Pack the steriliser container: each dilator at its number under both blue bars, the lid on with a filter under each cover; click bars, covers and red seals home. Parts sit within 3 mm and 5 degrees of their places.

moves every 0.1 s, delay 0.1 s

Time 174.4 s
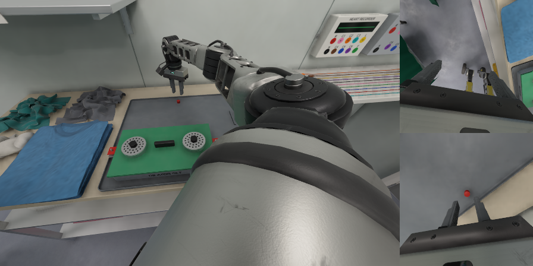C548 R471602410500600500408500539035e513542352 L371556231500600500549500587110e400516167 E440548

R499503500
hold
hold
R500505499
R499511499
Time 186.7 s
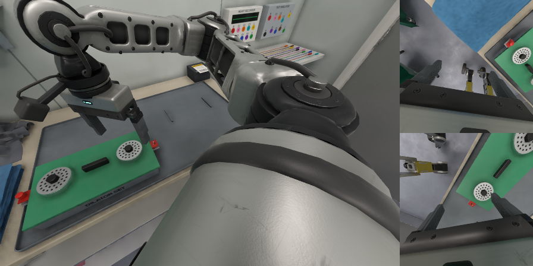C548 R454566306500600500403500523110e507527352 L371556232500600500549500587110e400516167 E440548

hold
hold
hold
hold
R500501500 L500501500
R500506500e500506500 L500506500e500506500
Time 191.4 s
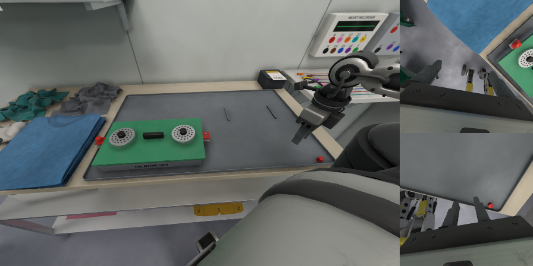C546 R582585324500600500586500550034e619524266 L385557288500600500582500557110e382517217 E466546

R556502488500532499500
R543513491500525499500
R528524494500515499500
R513524498500507499500
R504517500
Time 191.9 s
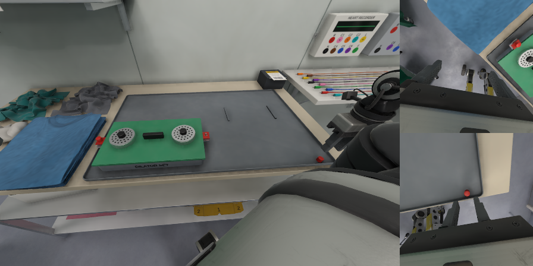C546 R605592319500600500600500508034e618524250 L385557288500600500582500557110e382517217 E466546

R500508500
hold
R499500500
hold
R500501500
R500505501
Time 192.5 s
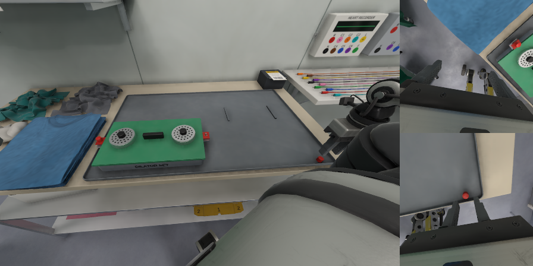C546 R605595320501600500600499508034e618524250 L385557288500600500582500557110e382517217 E466546

R499511501500500501500e501506501
R499517501e501508504
R499520500e501505505
R500518500e501504504
R500513500
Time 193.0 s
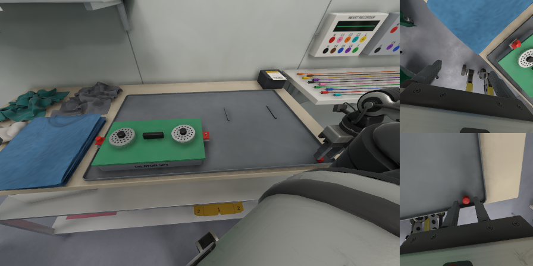C546 R605603320500600500600500508034e619526252 L385557288500600500582500557110e382517217 E466546

R500507500
hold
hold
R500500500500499500466
hold
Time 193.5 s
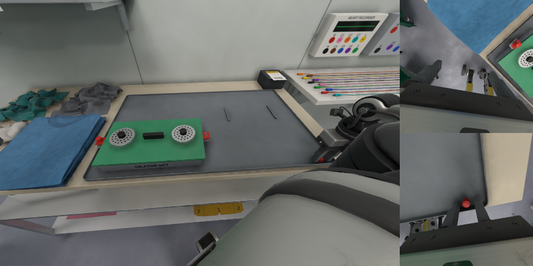C546 R605605320500600500600500508034e619527253 L385557288500600500582500557110e382517217 E466546

R500500500500500500500
hold
hold
hold
R500493500
R500485500
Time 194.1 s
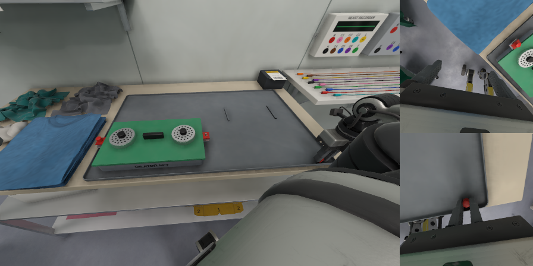C546 R605605320500600500600500508016e619527253 L385557288500600500582500557110e382517217 E466546

R500472500
R498461500e498494493
R489456502e499494496
R477459504e500494506
R462475507e502494517
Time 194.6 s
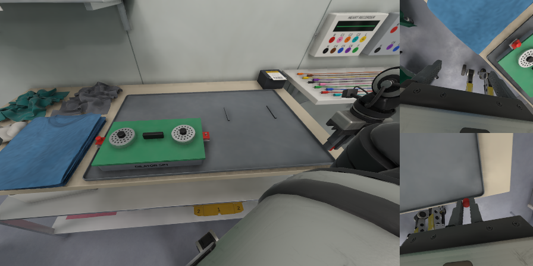C546 R602587321500600501600500508016e618524250 L385557288500600500582500557110e382517217 E466546

R450491509e503499529
R445499509e503502536
R445500509e502503540
R445501509e499503546
R445501510e495506552
